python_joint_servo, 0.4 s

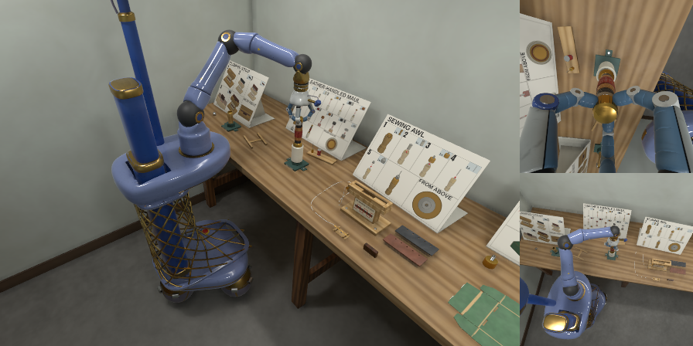R joints -18 43 -75 96 43 76 136, 455 -237 1027, 0 0 -100, -94 35 0, 26, tips 0 -22 132, 20 7 132, -16 12 132. Torso joints 534. Base. Camera -375 -1141 1659, 45 66 -60, 82 -58 -3
arm.servo_j([-0.322, 0.754, -1.316, 1.674, 0.753, 1.323, 2.365])
arm.gripper.move(0.026)
arm.move_thumb(0.000, -0.022, 0.132)
arm.move_index(0.020, 0.007, 0.132)
arm.move_middle(-0.016, 0.012, 0.132)
torso.move(0.534)
base.move(0.000, 0.000, 0.000)

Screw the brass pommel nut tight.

arm.servo_j([-0.334, 0.791, -1.362, 1.674, 0.794, 1.351, 2.595])
arm.gripper.move(0.011)
arm.move_thumb(0.000, -0.003, 0.119)
arm.move_index(-0.008, -0.003, 0.110)
arm.move_middle(0.006, -0.006, 0.109)
